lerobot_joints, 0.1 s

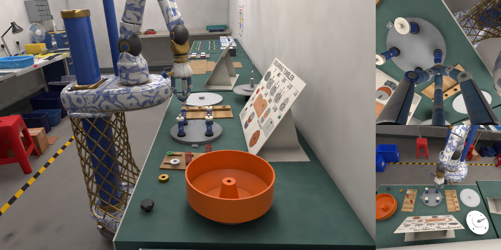R joints 10 14 -25 139 12 28 -153, 304 -163 140, 0 0 -100, -30 95 0, 3, tips 0 -9 146, 9 5 147, -8 5 147. Torso joints 581. Base. Camera 427 -1273 506, -9 91 -40, 100 7 -6
{"j1.pos": 10.4, "j2.pos": 14.1, "j3.pos": -24.9, "j4.pos": 139.4, "j5.pos": 12.1, "j6.pos": 28.3, "j7.pos": -153.1, "grip.pos": 2, "thumb_x.pos": 0.0, "thumb_y.pos": -9.0, "thumb_z.pos": 146.5, "index_x.pos": 8.7, "index_y.pos": 5.1, "index_z.pos": 146.8, "middle_x.pos": -7.6, "middle_y.pos": 4.8, "middle_z.pos": 146.5, "t1.pos": 580.6, "forward.pos": 0.0, "left.pos": 0.0, "turn_left.pos": 0.0}

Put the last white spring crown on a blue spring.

{"j1.pos": 12.1, "j2.pos": 16.1, "j3.pos": -23.6, "j4.pos": 139.6, "j5.pos": 14.2, "j6.pos": 26.3, "j7.pos": -155.3, "grip.pos": 0, "thumb_x.pos": 0.0, "thumb_y.pos": -0.2, "thumb_z.pos": 141.7, "index_x.pos": -2.7, "index_y.pos": -1.8, "index_z.pos": 140.2, "middle_x.pos": 2.5, "middle_y.pos": -1.6, "middle_z.pos": 140.3, "t1.pos": 580.6, "forward.pos": 0.0, "left.pos": 0.1, "turn_left.pos": 0.0}
